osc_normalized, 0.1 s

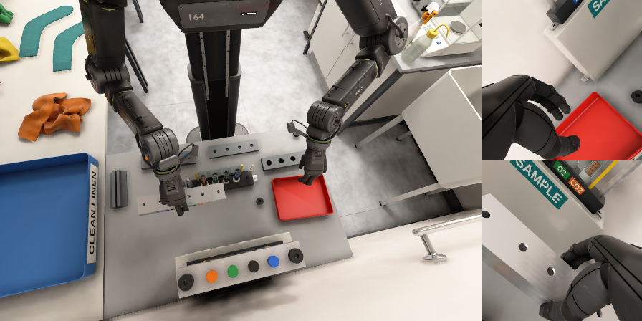R 441 -181 176, 0 -1 -100, 100 1 0, 44, tips 13 11 105, 20 68 105, 5 68 105, -8 35 48, -18 34 43. L 432 195 192, 0 0 -100, -99 17 0, 28, tips 13 -19 104, 20 -59 105, 6 -60 105, -8 -34 55, -18 -32 50. Base. Camera 591 -86 829, -34 14 -93, 20 98 8

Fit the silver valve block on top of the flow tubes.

[-0.010, 0.018, 0.010, -0.007, 0.002, 0.114, 0.26, 0.000, 0.000, 0.000, 0.000, 0.000, 0.000, 0.000, 0.000, 0.000, 0.000, 0.000, 0.000, 0.000, 0.000, 0.000, 0.000, 0.000, 0.000, 0.000, 0.000, 0.000, 0.31, 0.000, 0.000, 0.000, 0.000, 0.000, 0.000, 0.000, 0.000, 0.000, 0.000, 0.000, 0.000, 0.000, 0.000, 0.000, 0.000, 0.000, 0.000]
